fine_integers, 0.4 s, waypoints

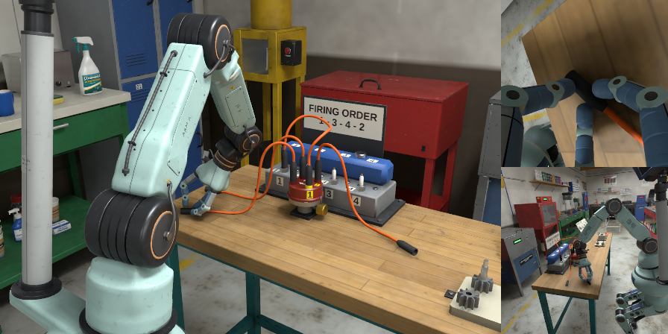R 354 254 823, -32 47 -82, 45 -69 -57, 21, tips 0 -19 145, 15 9 144, -16 9 144. Base. Camera -488 -601 1392, 74 57 -36, 61 -80 -2
35406,25436,82307,-24444,-7277,2373,2063,0,-1925,14458,1516,871,14411,-1568,926,14417,0,0,0

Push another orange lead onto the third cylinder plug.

35228,25696,81807,-24445,-7267,2356,3316,0,-2425,14658,2189,1283,14684,-2181,1227,14704,-1,-1,0
